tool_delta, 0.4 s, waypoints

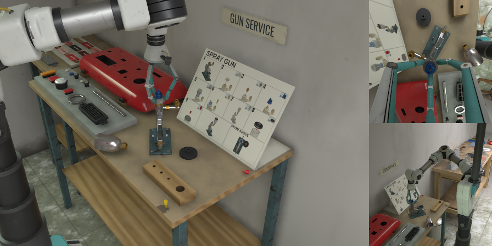R -92 654 1184, 0 100 0, -100 0 -1, 36, tips 0 -25 199, 21 12 199, -21 12 199. Base. Camera 814, 0 54 84, 100 0 0

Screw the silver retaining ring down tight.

R501501499500500622485t500517495i480487493m521488493 B500500500
